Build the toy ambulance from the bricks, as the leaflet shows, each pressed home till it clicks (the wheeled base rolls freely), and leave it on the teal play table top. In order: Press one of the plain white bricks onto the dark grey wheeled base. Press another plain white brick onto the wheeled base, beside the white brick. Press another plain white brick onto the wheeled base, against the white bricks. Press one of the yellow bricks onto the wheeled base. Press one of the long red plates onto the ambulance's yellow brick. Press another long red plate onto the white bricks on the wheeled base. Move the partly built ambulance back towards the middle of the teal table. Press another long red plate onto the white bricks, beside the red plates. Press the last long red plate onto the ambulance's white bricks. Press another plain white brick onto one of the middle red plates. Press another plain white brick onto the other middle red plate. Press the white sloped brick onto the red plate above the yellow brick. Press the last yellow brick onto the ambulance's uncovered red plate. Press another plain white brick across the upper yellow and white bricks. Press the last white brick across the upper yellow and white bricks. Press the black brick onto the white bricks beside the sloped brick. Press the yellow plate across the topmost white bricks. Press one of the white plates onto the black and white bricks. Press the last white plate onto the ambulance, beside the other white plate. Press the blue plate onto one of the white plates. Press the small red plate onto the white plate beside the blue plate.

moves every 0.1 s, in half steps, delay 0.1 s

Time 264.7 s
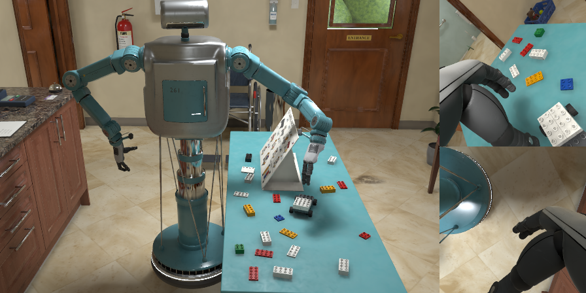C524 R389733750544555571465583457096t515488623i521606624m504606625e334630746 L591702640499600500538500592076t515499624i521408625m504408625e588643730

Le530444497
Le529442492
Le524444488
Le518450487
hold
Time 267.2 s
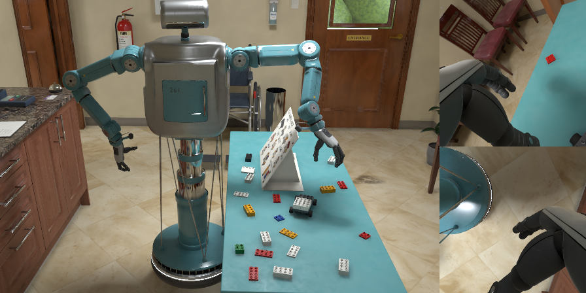C524 R389733750544555571465583457096t515488623i521606624m504606625e334630746 L613693658500600500411500546076t515499624i521408625m504408625e599597725

L519518552500426500500
L519518552502426501500
L518518554502426501500
L518520554502426501500
L517520556503426499500
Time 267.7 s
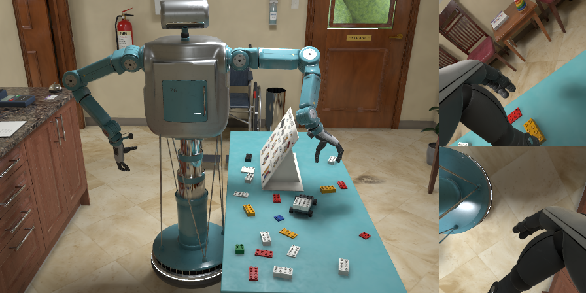C524 R389733750544555571465583457096t515488623i521606624m504606625e334630746 L617698671500600500401500486076t515499624i521408625m504408625e599603724

L518520558501426498500
L520522562500426500500
L524522568500426500500
L525526575502430501500
L529530589502442501500
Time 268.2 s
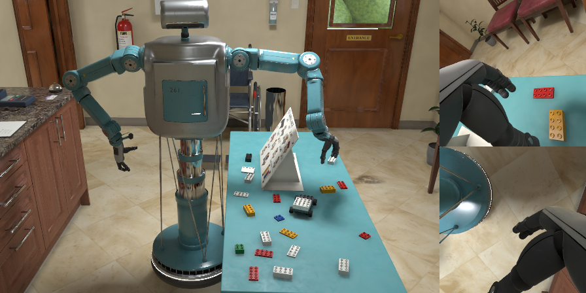C524 R389733750544555571465583457096t515488623i521606624m504606625e334630746 L624704690500600500437500422076t515499624i521408625m504408625e599609724

L534534600500458500500
L539534609500478500500
L541536615500492500500
L540538616
L540538616
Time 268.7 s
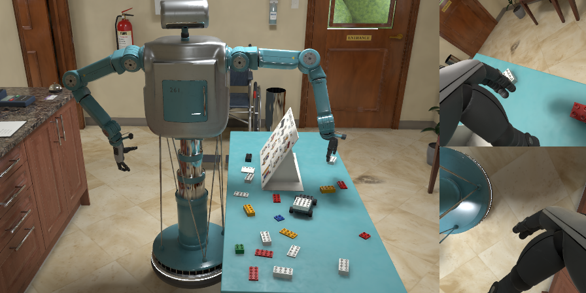C524 R389733750544555571465583457096t515488623i521606624m504606625e334630746 L634714719499600499454499411076t515499624i521408625m504408625e600604726

L538538616
L538538616
L538540616
L536542610
L532544597
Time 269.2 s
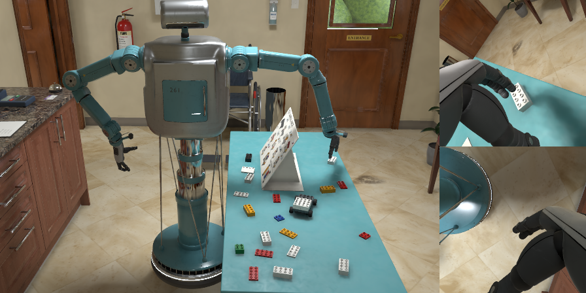C524 R389733750544555571465583457096t515488623i521606624m504606625e334630746 L643724746499600499454499411076t515499624i521408625m504408625e599610728

L526542578
L518540554
L511534532
L506518514501500498500
hold
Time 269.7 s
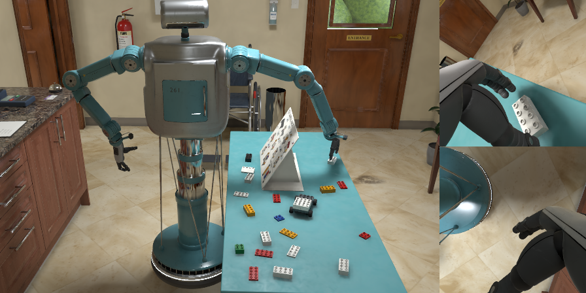C524 R389733750544555571465583457096t515488623i521606624m504606625e334630746 L648734762499600500454499411076t515499624i521408625m504408625e597625735

L500500500
hold
L500504500
L498512499
L498520499t500499500i500501500
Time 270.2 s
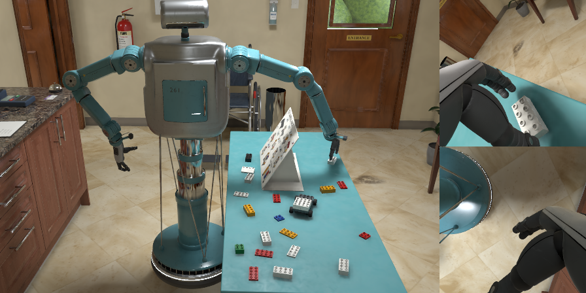C524 R389733750544555571465583457096t515488623i521606624m504606625e334630746 L648735762500600500454500411076t515499624i521408625m504408625e596627736

L498528499t500493501i500505501m500502500
L499528502t500496500i500504500m500503500
L499522502t500495500i500505500m500505500
L500514500t500497500i500504500m500505500
Lt500496500i500505500m500505500
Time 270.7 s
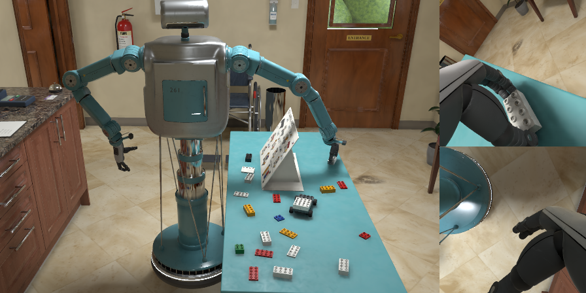C524 R389733750544555571465583457096t515488623i521606624m504606625e334630746 L648741762500600500454500411064t515493625i521414625m504413625e593635738

Lt500496500i500505500m500505500
Lt500501500i500499500m500505500
Lt500499500i500501500m500501500
L500494500t501482499i500511499m500504499
L502476501t502467495i499520497m500509498
L502458501t502461491i499525496m500513497
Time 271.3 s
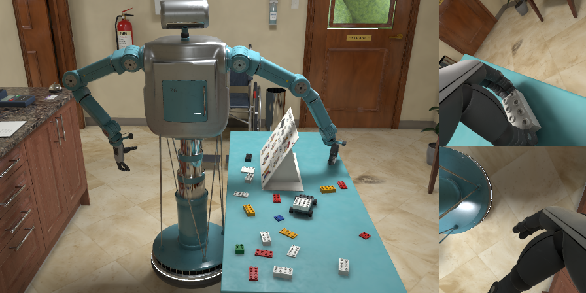C524 R389733750544555571465583457096t515488623i521606624m504606625e334630746 L648741762500600500454500411060t515491625i521417625m504416625e593634737

L501442498
L498436499t503461490i499527495m500515497
L498440499
L497454501
L500476500
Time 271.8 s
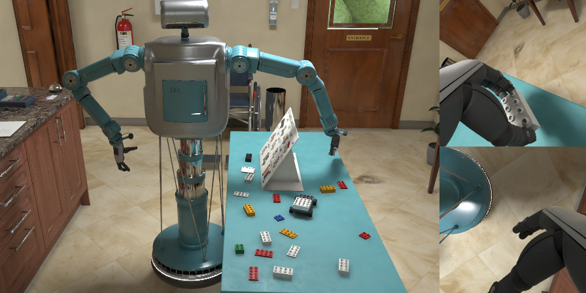C524 R389733750544555571465583457096t515488623i521606624m504606625e334630746 L648726762500600500454500411057t515489625i520417625m503417625e599617733

hold
L500500500
hold
R500498500 L500498500
R500488500e500490500 L500490500e500490500
R500474500e499474502 L500476500e500474504
